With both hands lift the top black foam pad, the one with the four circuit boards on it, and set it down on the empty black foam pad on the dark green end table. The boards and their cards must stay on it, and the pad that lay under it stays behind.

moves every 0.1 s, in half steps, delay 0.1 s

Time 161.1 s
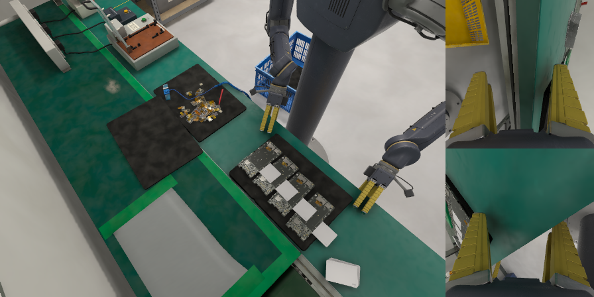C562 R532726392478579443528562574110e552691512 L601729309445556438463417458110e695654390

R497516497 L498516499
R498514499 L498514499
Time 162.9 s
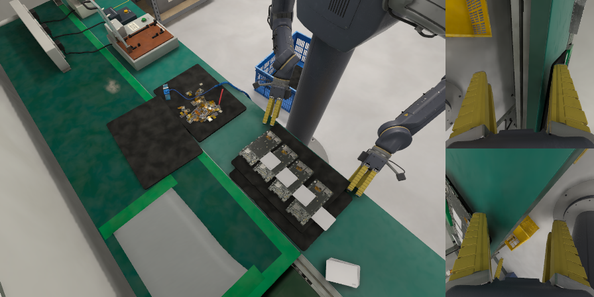C562 R536724404478579443529561573110e556686523 L600727326445556438463417457110e693651407

R508500554 L498500563
R506500555 L496500562
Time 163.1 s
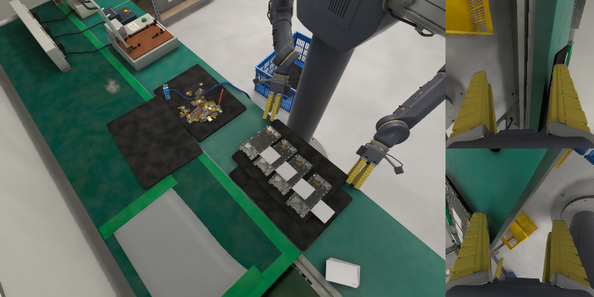C562 R536724408478579443529562573109e556685526 L601727331445556438463417457110e692651411

R504500553e488470556 L493500561
R502502554 L493502561
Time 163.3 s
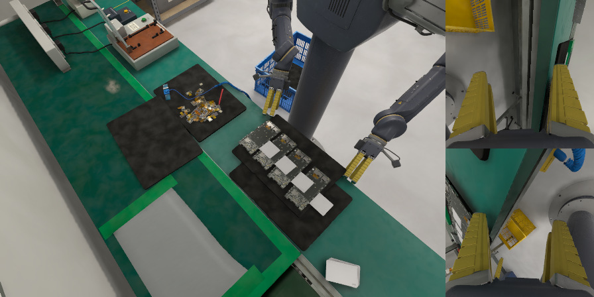C562 R536724415478579443529562573109e555680535 L600727338445556438463417457110e689648421

R501502550 L493502559
R500500540 L492500548
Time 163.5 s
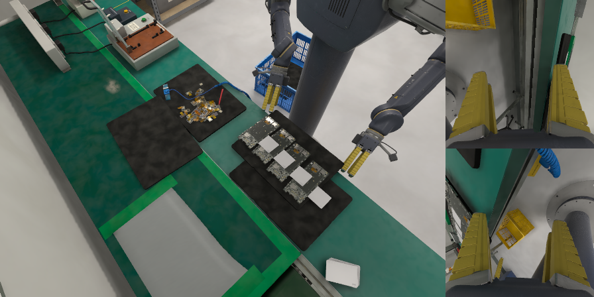C562 R536724421478579443529562573110e554677541 L599728344445556438463417457110e686647428

R499498530 L493500533
R496498522 L503500511
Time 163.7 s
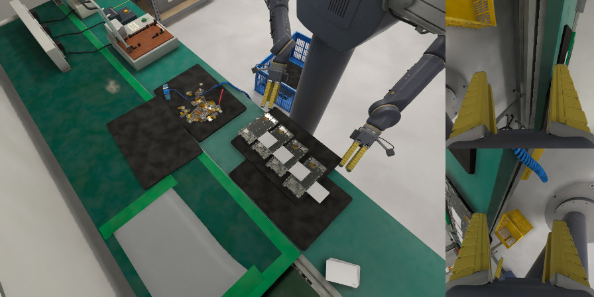C562 R536724423478579443529562573110e553675543 L599728347445556438463417457110e685646431

R489496518499498502500 L510498493498504501500
R488496508487498506500 L507494483494512508500
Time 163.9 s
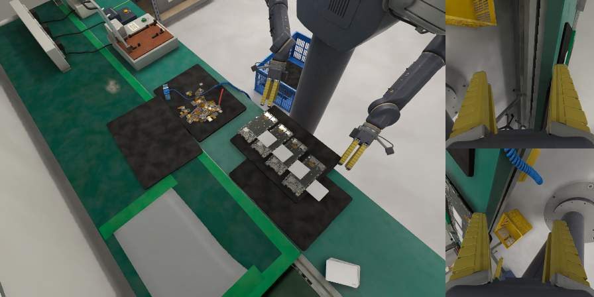C562 R535724425478579442528562573110e552674545 L599727348445556438463417458110e684646432

R490494495473498508493 L497486484490520516493
R495490485466498510500 L490480488487522521500
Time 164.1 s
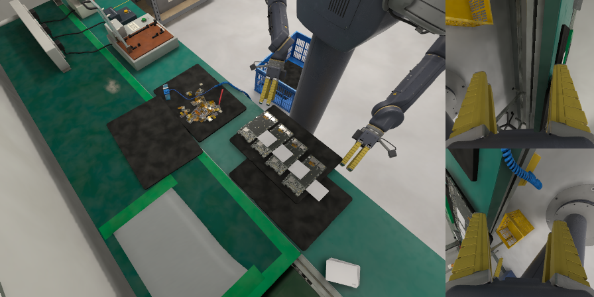C562 R534724426477575438526567570110e551672548 L600727346440552440464415462110e686645431

R497486478464496513482 L487478491487522521482
R503482474464496513500e528488510 L484478496487524521500
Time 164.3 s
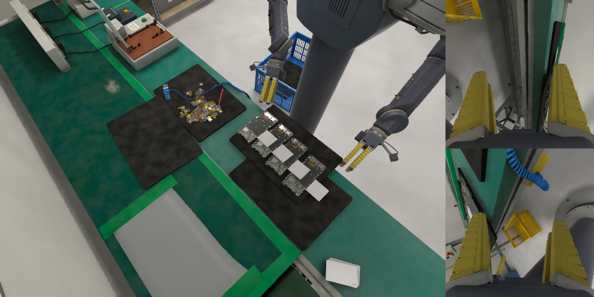C562 R533722424475565428523576561110e553669550 L599724345431545443468411468110e686646430

R504480472464498511472e534494500 L483478499487524521471
R507482469464496511500 L478476504487522521500
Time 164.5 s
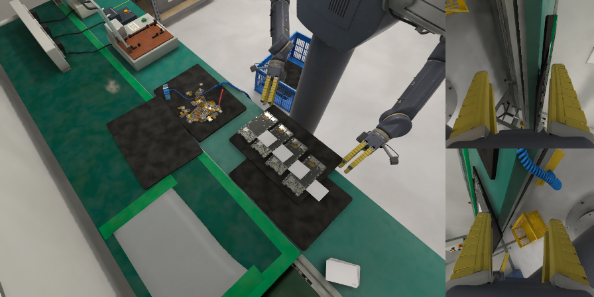C562 R533721421473554420519584551094e556668551 L597722344423537448472407475101e686647428

R512482465464496511482 L475476508487522521475
R516482462464496513500 L474480512488524522500
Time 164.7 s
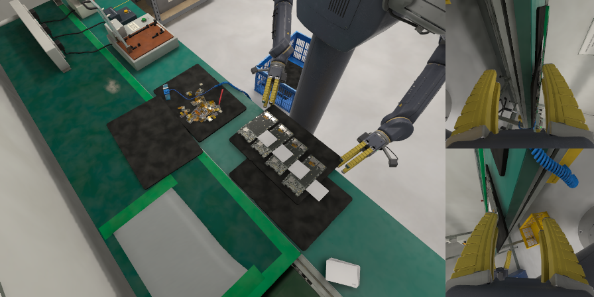C562 R534718416472539412514592536075e565669549 L594719345415527454479404483071e685650426

R519484459464496513483 L471482515488524522487
R522486456464496511500 L467482521487524521500
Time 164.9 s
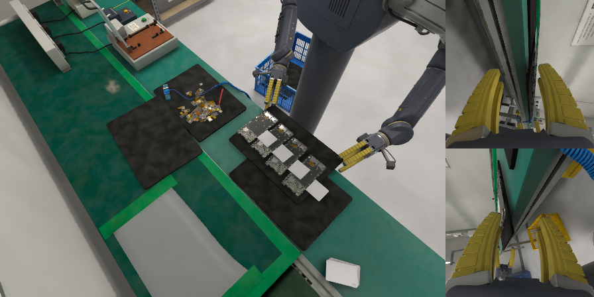C562 R536717413472529409510596528068e571669547 L592718346411520459484402488068e685651425

R524484455466498510488 L466484525487522521488
R523486460470498511500 L468486524489520518500
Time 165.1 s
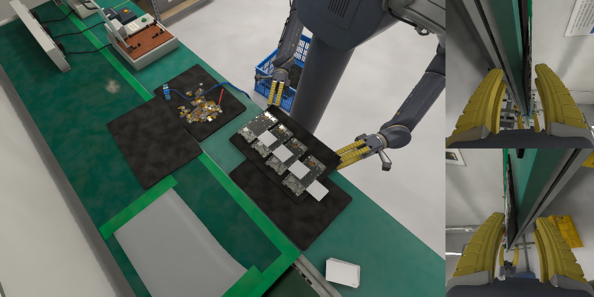C562 R538716408472516405506599515057e582670539 L588715349407511466490401493057e685653422

R519488467478498509500 L473490521491516513500
R511494480487498504500 L485494511496510507500
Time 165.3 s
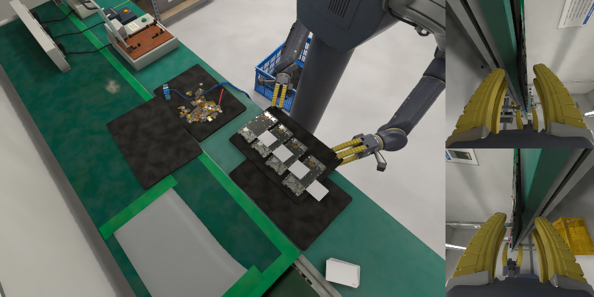C562 R541714405472505404502600505053e591671531 L585714351404504472496400498053e684656420

hold
R500500500
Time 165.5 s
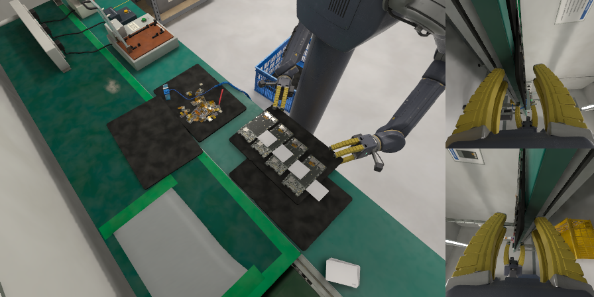C562 R542714403472501404502600501053e593672527 L584714352403502474498400499053e683657418

hold
R500500500500500500460 L500500500500500500460
